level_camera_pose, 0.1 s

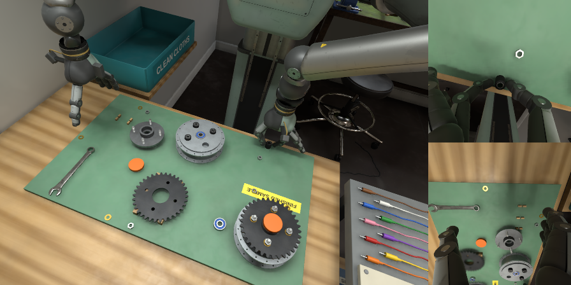R -293 481 533, 0 100 1, 24 0 97, 126, tips 0 -84 140, 23 81 143, 0 81 143, -23 82 142. L 245 589 519, 1 100 0, -99 1 12, 22, tips 0 21 145, 23 -103 129, 0 -18 146, -23 -99 132. Base. Camera 626, 8 76 65, 99 -10 0
R427620383500600501524500597126t500500500i500500500m500500500r500500500 L561647380501600500401501512022t500500500i500500500m500500500r500500500 B500500500

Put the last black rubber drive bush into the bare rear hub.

Rt500507504i500492504m500492504r500492504 L561647380501600500401501512014t500496500m500504500r500496496
